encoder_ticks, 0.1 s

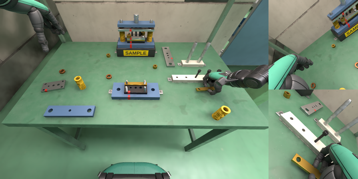R joints 103 84 -117 109 63 -35 31, 494 -371 7, 0 -1 -100, 99 14 0, 6, tips 18 31 107, 18 60 108, 7 43 68, -10 40 61, -21 40 54. L joints 99 71 -71 112 -105 81 -139, 519 282 260, -1 0 -100, -100 0 1, 96, tips 15 12 123, 21 -106 124, 4 -106 125, -13 -107 122, -28 -104 102. Torso joints 236. Base. Head 0 44. Camera 139 -1 460, 62 0 -79, 0 -100 0
3218,3003,712,3292,2764,1649,2401,6,18,31,107,18,60,108,7,43,68,-10,40,61,-21,40,54,3178,2855,1241,3328,848,2971,465,96,15,12,123,21,-106,124,4,-106,125,-13,-107,122,-28,-104,102,236,0,0,2048,2049,2551

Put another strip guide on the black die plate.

3229,2993,743,3360,2714,1575,2498,0,18,35,104,20,51,104,7,43,66,-10,41,58,-21,40,53,3178,2855,1241,3327,848,2970,465,96,15,12,123,21,-106,124,4,-106,125,-13,-107,122,-28,-104,102,236,0,0,2048,2049,2551
